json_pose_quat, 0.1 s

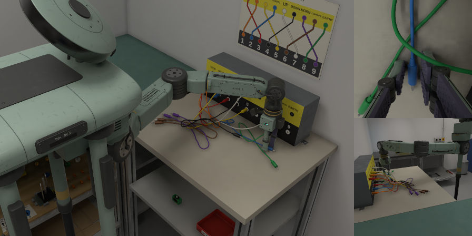R 805 -202 19, 1 -4 -100, 98 18 0, 21. Base. Camera -312 -833 997, 57 58 -58, 73 -68 3
{"arm": {"position": [0.805, -0.202, 0.019], "rotation": [0.017, 0.642, 0.766, -0.012], "gripper": 0.021}, "base": [0.000, 0.000, 0.000]}

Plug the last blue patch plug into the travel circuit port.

{"arm": {"position": [0.805, -0.202, 0.018], "rotation": [0.016, 0.642, 0.767, -0.012]}}
